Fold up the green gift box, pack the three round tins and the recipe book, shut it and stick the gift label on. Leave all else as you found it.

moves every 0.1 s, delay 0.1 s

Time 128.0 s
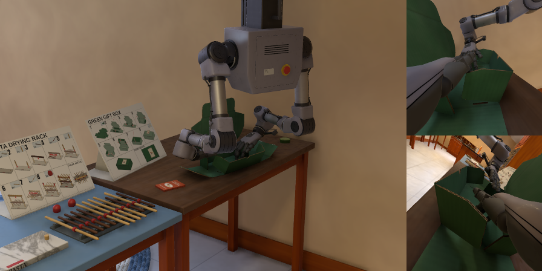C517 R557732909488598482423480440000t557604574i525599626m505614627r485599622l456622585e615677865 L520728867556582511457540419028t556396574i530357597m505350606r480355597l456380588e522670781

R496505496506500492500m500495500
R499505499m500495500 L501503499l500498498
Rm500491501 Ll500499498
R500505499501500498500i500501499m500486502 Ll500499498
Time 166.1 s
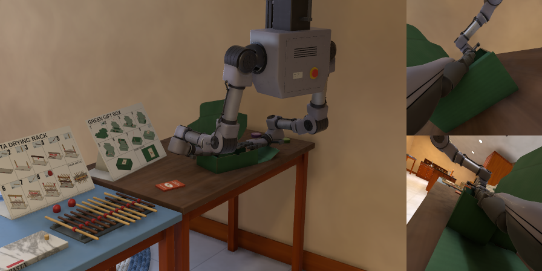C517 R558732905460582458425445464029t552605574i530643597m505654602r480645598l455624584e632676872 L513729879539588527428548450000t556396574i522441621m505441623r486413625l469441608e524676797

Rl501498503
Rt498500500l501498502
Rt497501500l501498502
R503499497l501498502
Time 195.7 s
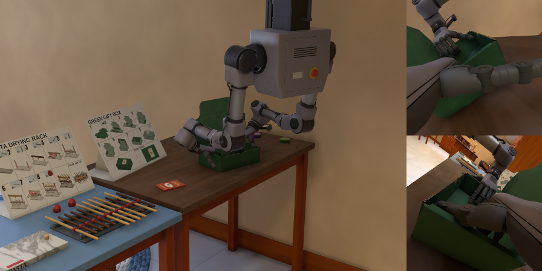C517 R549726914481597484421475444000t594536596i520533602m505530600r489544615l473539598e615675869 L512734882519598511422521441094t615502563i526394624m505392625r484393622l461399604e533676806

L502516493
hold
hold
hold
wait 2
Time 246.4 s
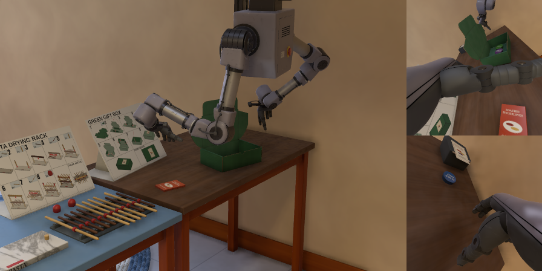C517 R581706974514599500497500600092t515494625i525600625m505600625r489540566l473537559e640612927 L462689826514598517467521408093t615502563i526394624m505394626r484393622l461399604e519658770

R469505548500506509500
R469507544501507509500
R467510544502509509500
R466512542502510509500
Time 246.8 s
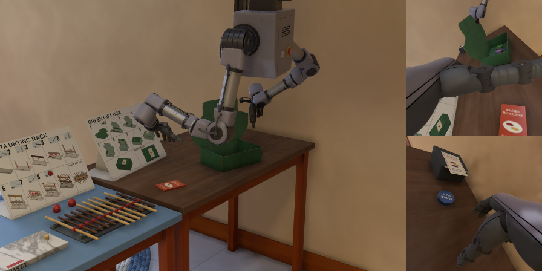C517 R568709994501600499506501600092t515494625i525600625m505600625r489540566l473537559e629621931 L462689826514598517467520408093t615502563i526394624m505394626r484393622l461399604e519658770

R464515542503512509500
R464517540503513509500
R468516533503512507500
R475513526502509506500
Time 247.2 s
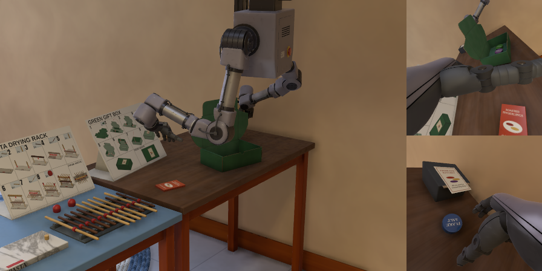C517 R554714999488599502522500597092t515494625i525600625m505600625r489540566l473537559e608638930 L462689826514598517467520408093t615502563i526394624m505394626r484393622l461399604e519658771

R485508515502505503500
hold
hold
R501501499500500500500
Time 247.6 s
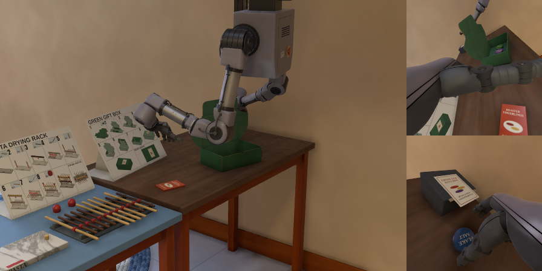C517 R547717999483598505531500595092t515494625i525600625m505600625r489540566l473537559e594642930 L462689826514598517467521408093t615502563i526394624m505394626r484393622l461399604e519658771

hold
R500500500
R500502500i500498500m500499500
R500514500t500504500i500495500m500495500
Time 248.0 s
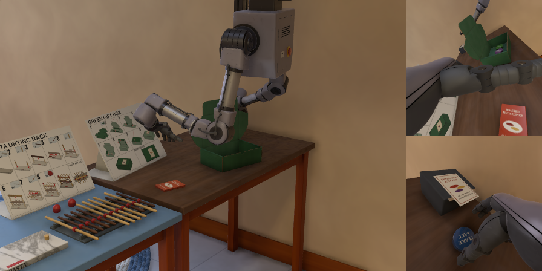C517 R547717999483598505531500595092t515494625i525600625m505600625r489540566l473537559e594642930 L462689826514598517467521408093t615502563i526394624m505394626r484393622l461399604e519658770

R499526501t500507500i499492500m500492500
R499530500t500510500i499490500m500489500
R499526500t500509499i499490500m500489500
R500516500t500509500i499489500m500489500
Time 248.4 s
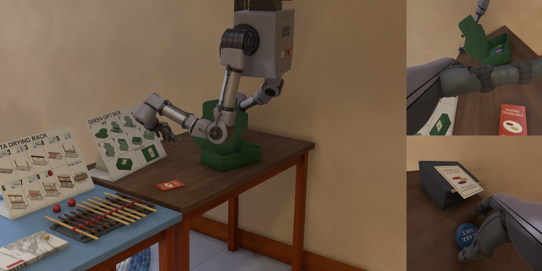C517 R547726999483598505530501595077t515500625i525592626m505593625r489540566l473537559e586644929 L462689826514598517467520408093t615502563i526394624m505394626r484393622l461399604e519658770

R500507500t500509500i499489500m500489500
Rt500510500i500496500m500495500
R501501500t500508500i500496500m500495500
Rt500501500m500498500
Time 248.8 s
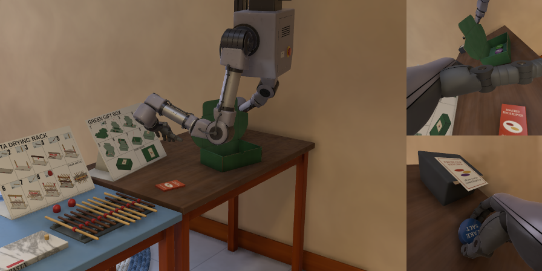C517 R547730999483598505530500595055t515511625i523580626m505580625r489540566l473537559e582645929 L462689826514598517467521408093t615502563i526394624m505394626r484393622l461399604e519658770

Rt501506499i500494499m500495499r500500498l500501498
Rt501513498i499491499m500492498r500500497l500500497
R500500499t501515498
R500494499t501518498i499490499m500490498r500500497l500500498
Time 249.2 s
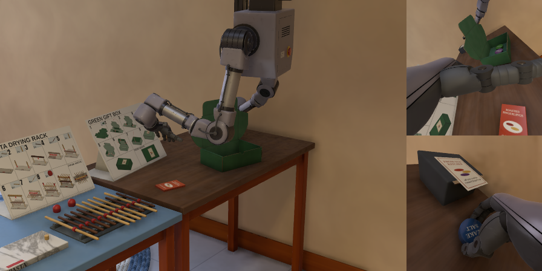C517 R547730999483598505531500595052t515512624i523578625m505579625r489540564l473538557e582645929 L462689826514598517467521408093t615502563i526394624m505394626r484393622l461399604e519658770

R500486500i499489499r500500497l500500498
R501476501l500500498
R503470498500499499500r500500497l500500498
R510470490500496498500
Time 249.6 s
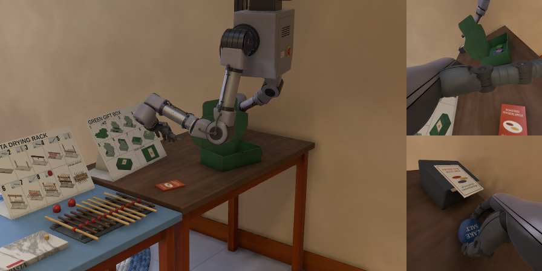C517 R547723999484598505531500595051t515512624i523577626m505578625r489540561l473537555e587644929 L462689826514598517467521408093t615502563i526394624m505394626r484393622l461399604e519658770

R518475480499493496500t501517498i499491499r500501497l500501498
R528479468498490493500
R533482461497488492500t501516498m500492499r500501498l500501498
R536485457497487491500i499492499r500501498
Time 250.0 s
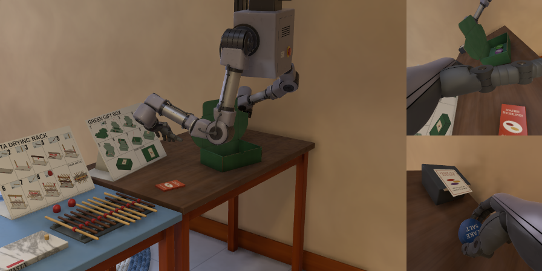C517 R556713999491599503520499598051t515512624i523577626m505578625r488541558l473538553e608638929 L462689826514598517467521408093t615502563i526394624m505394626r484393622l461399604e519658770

R535487456498488491500l500501499
R533490455498490491500t501515499r500501499l500501499
R531493456498492491500
R531494453499493491500t501514499r500501500l500501499
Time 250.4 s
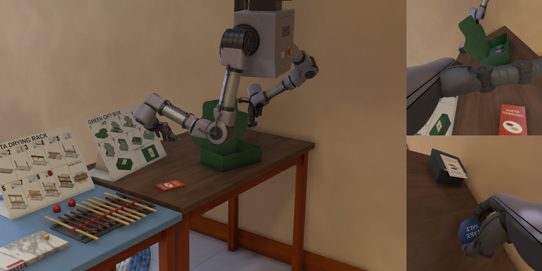C517 R570708991503600501505499600052t515511624i523577626m505578625r488542556l472539551e629622930 L462689826514598517467521408093t615502563i526394624m505394626r484393622l461399604e519658770

R530495451499493491500m500493499
R527496450499494491500
R524496450499494492500
R518497451499494495500
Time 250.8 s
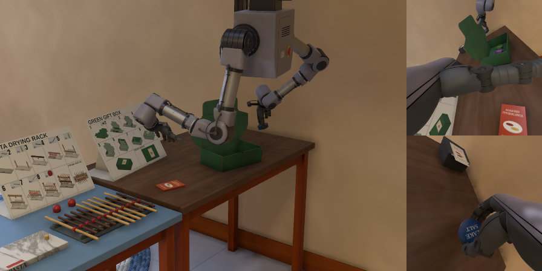C517 R582706971516599501496499600052t515511625i523577626m505578626r488543556l472540551e640612926 L462689826514598517467521408093t615502563i526394624m505394626r484393622l461399604e519658770

R512497452499494498500
R504498448499495500500
R497498445499495502500
R491498444499495504500
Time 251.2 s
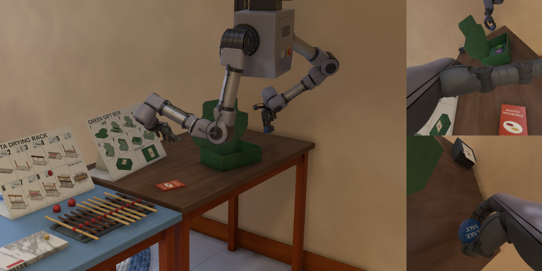C517 R586704950518598502488500599052t515511625i523577626m505578626r488543556l472540551e648614909 L462689826514598517467521408093t615502563i526394624m505394626r484393622l461399604e519658770

R488498447499495504500
R486499456499494504500
R483500467499492505500
R483500477499489505500
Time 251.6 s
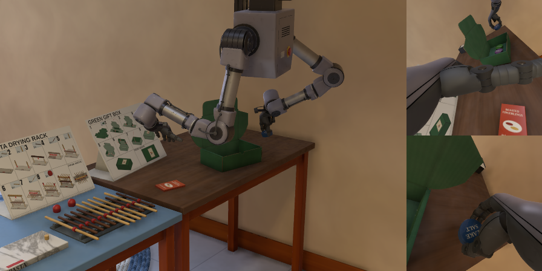C517 R581704930513599503479500598052t515511625i523577626m505578626r488543556l472540551e649622877 L462689826514598517467520408093t615502563i526394624m505394626r484393622l461399604e519658770

R483500483498486505500
R483500487498484505500
R483500490498482505500
R482500490498481505500
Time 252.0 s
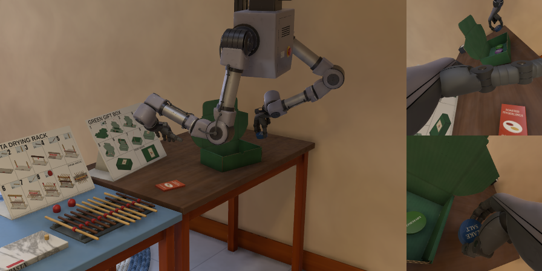C517 R574704923506600503460500592052t515511625i523577626m505578626r488543556l472540551e648622867 L462689826514598517467521408093t615502563i526394624m505394626r484393622l461399604e519658770

R482500490497480504500
R481501489497481503500
R480501489498481503500
R479501487498481503500
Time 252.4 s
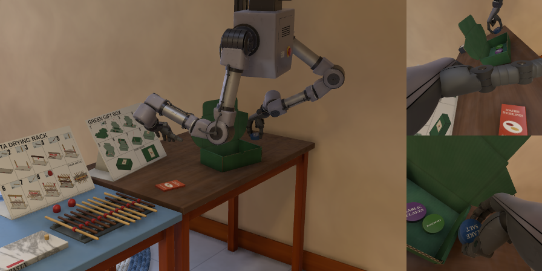C517 R566704918501600500437500577052t515511625i523577626m505578626r488543556l472540551e648622867 L462689826514598517467521408093t615502563i526394624m505394626r484393622l461399604e519658770

R480500486498481502500
R479500486498480502500
R478501486498480501500
R478501486498480501500
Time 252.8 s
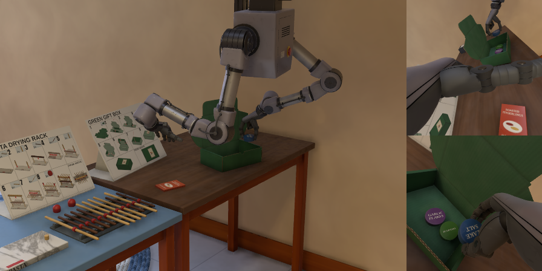C517 R557704913498600498418499557052t515511625i523577626m505578626r488543556l472540551e645625865 L462689826514598517467520408093t615502563i526394624m505394626r484393622l461399604e519658770

R477502484498481501500
R476502483498481501500
R474502482497481501500
R471502480496481500500
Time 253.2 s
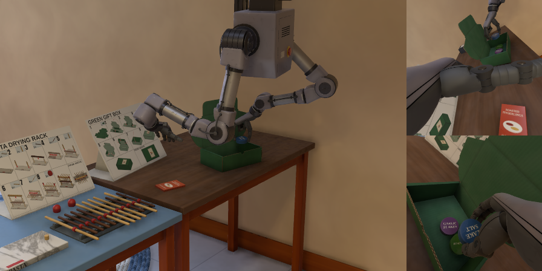C517 R547705906498600495406499533052t515511625i523577626m505578626r488543556l472540551e639631863 L462689826514598517467520408093t615502563i526394624m505394626r484393622l461399604e519658771

R466502478494481500500
R461503474493480501500
R460504474493481501500
R469506479494486500500
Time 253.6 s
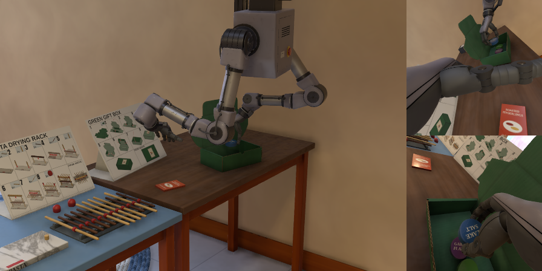C517 R533706896499599488400500506052t515511625i523577626m505578626r488543556l472540551e627641861 L462689826514598517467520408093t615502563i526394624m505394626r484393622l461399604e519658770

R480511486495491500500
R492525494
R498539498
R500542499
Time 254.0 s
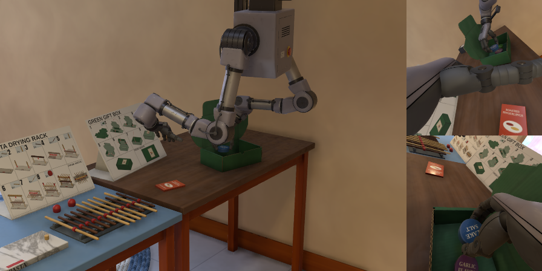C517 R526714891501598483400500495052t515511625i523577626m505578626r488543556l472540551e616648860 L462689826514598517467521408093t615502563i526394624m505394626r484393622l461399604e519658770

R500536500500500500500
R501528501
R500520501
R500510500
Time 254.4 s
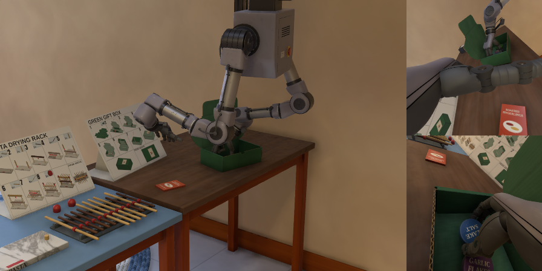C517 R526728891501598482400500495052t515511625i523577626m505578626r488543556l472540551e613650863 L462689826514598517467521408093t615502563i526394624m505394626r484393622l461399604e519658770

hold
hold
Lt500500501
Lt494504512
Lt471512535
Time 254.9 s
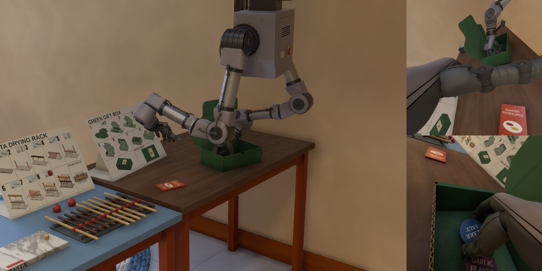C517 R526729891501598483400500495052t515511625i523577626m505578626r488543556l472540551e612650863 L462689826514598517467521408093t615502564i526394624m505394626r484393622l461399604e519658770

Lt441514550
Lt413508546
hold
Lt461496509
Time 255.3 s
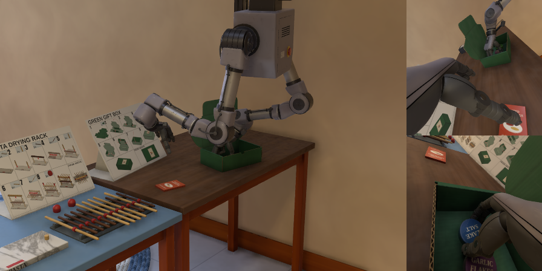C517 R526729891501598483400500495052t515511625i523577626m505578626r488543556l472540551e612650863 L462689826514598517467521408096t544517619i526394624m505394626r484393622l461399604e519658770

hold
Lt492499500
Rt502510499i500495499m500495498 Lt494497501i500503501m500503500r500503500l500501500
Rt501503500i500498500m500498500 L500502500500498500500
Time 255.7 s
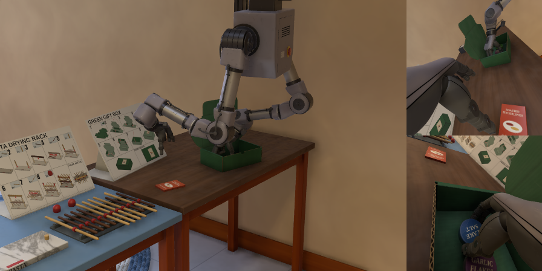C517 R526729891501598483400500495052t515511625i523577626m505578626r488543556l472540551e612650863 L462689826514598517467521408096t518513623i526394624m505394626r484393622l461399604e519658770

Rt500499500i500501500m500501500 L501505499499495500500
L502506498498494500500
Rt499500500i500501500m500501500 L502506499499493500500
Rt500499500i500501500m500501500 L501507499499493500500
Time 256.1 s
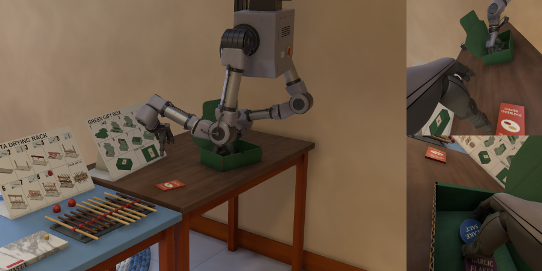C517 R526729891501598483400500495055t515509625i523579626m505579626r488543556l472540551e612650863 L462691826513598516473519406096t515510624i526397625m505397626r484396622l461403606e521658770

Rt500497500i500503500m500503500 L501508498498492500500
Rt500494500i501508500m500508500r500499503l500499502 L502508499498492500500
Rt500492500i501511500m500511500r500499505l500499504 L502508499498491500500
Rt500493500i501510500r500499505l500499504 L502509498498491500500
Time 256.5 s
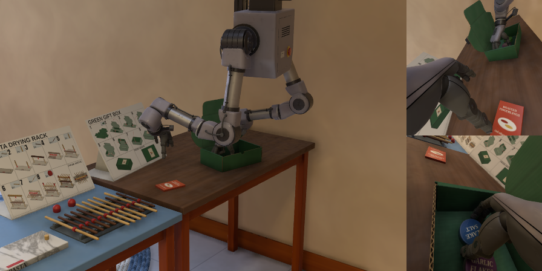C517 R526729891501598483400500495064t515505625i524584626m505584626r488542557l472540552e612650863 L463694825511598515484517403096t515510624i526397625m505397626r484396622l461403606e525658769

R500498500r500499505l500499505 L502509498498491500500
R500490500r500499505l500499504 L502510499498490500500
R500482500500499501500r500499504l500499504 L502510499498490500500
R500483500501494504500t500501500r500499503 L502510498498490500500
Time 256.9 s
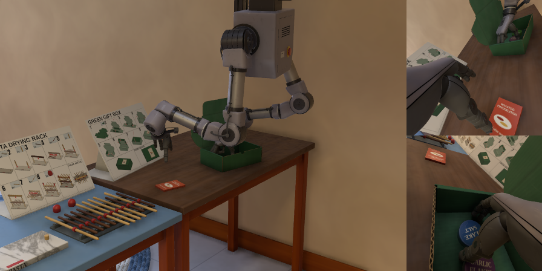C517 R526727891500598483400500495077t515500625i525591626m505591626r489541564l473538557e613650863 L464698825510599514498514401096t515510624i526397625m505397626r484396622l461403606e531659769

R499490499501488508500t500502500 L502510498498490500500
R497496500501486510500 L502510499498489500500
R495497500500487511500t500502500 L502510499498489500500
R490498497499492509500 L502510498498489500500
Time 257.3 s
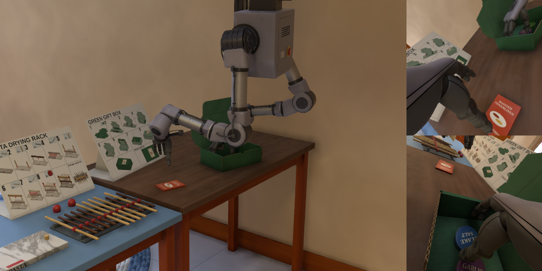C517 R525723891492598484403489479075t515501625i525592626m505591626r489540566l473538559e616649867 L464702824508599513513511402096t515510624i526397625m505397626r484396622l461403606e537659770

R484499494499496506500 L502510498498490500500
R479499491498498505500 L502510498498490500500
R478500491498498504500i500501499m500501499 L501510498498490500500
R477499491499498504500 L502510499498490500500
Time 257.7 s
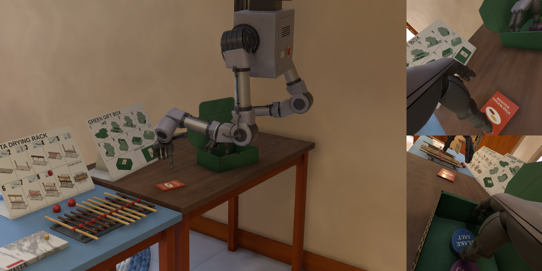C517 R518722888485597481406480473074t515502625i524591626m505591626r489540566l473538559e614651869 L465706823507599511528509404096t515510624i526397625m505397626r484396622l461403606e542659772

R476499491499497505500 L502510498497490500500
R476499491498497506500 L501508498497491500500
R477499493498497505500 L502508499498492500500
R481499494499497504500 L502508499499492500500
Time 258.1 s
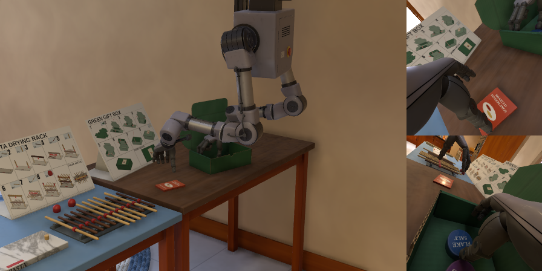C517 R508722884479595479409473470074t515502625i525591625m505591625r489540566l473538559e606653867 L466710822506599508541505409096t515510624i526397625m505397626r484396622l461403606e547658775

R487498495499498503500 L502508498498492500500
R499496498499499502500 L501507499498492500500
R509490502 L501507499498493500500
R519480502 L502507499499494500500
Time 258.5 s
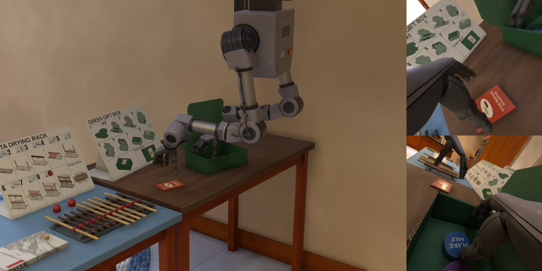C517 R504721883475594477410469468074t515502625i525591625m505591625r489540566l473538559e602655867 L466713822505600507551503414096t515510624i526397625m505397626r484396622l461403606e551658777

R526469501 L502506499499494500500
R529459499 L501505499499495500500
R527457498 L501504500499496500500
R517470498
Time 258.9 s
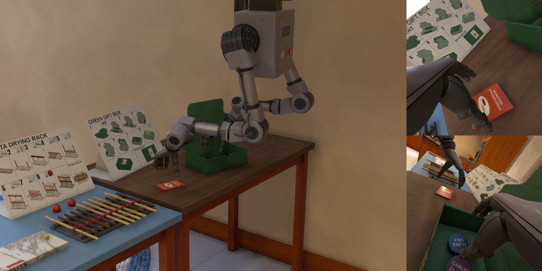C517 R515707883475594477410469468075t515502625i525591625m505592625r489540566l473538559e614650867 L467716821505600506557502418096t515510624i526397625m505397626r484396622l461403606e553657779

R507489499 L500501500
hold
hold
L499512500
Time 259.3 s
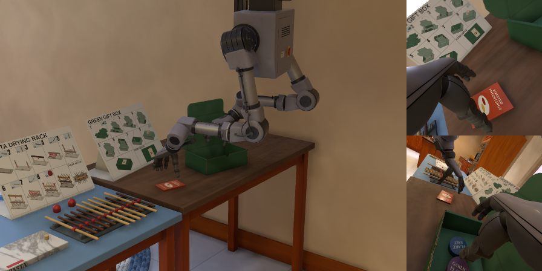C517 R518702883475594477410469468075t515502625i525591625m505592625r489540566l473538559e620647867 L467716821505600506558501419096t515510624i526397625m505397626r484396622l461403606e554657780

L498524500
L498529499
L499527499
L500523500
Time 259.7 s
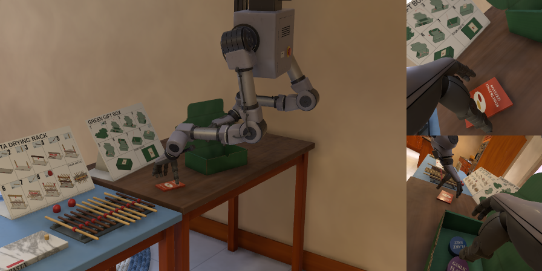C517 R518702883475594477410469468075t515502625i525591625m505592625r489540566l473538559e620647867 L466725821505600505558501419096t515510624i526397625m505397626r484396622l461403606e552658779

L500517500
L499508500
hold
hold
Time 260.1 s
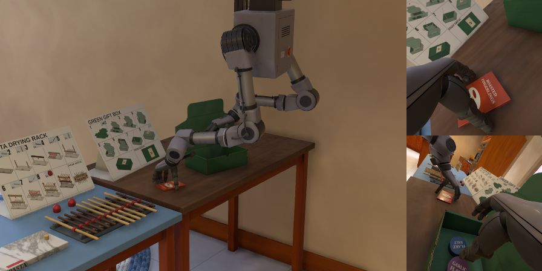C517 R518702883475594477410469468075t515502625i525591625m505592625r489540566l473538559e620647867 L466731821505600506558502419096t515510624i526397625m505397625r484396622l461403606e550658779

Lt500498500i500502500m500502500r500501500l501503501
Lt500495501i500505500m500505500r500505500l501506503
Lt500492500i499508500m500509500r501508500l502508503
Lt500490500i499509500m500511500r501510500l501505502
L501501500t500489500i499510500m500513500r501510500
